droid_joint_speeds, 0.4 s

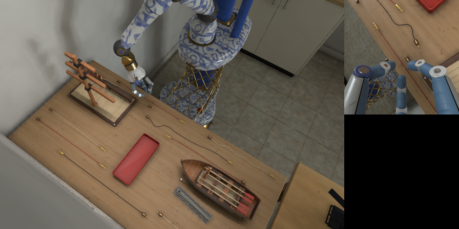R joints 11 41 -14 98 45 60 19, 527 -47 125, 5 50 -86, 33 -82 -46, 26, tips 0 -21 146, 18 10 146, -18 11 147. Torso joints 589. Base. Camera 1043 387 1152, -42 -22 -88, -55 83 6

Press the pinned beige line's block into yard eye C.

[0.05, 0.26, -0.03, -0.17, 0.12, 0.13, 0.41, 0.81, 0.000, 0.000, 0.000, 0.000, 0.000, 0.000, 0.000, 0.000, 0.000, 0.000, 0.000, 0.000, 0.000]
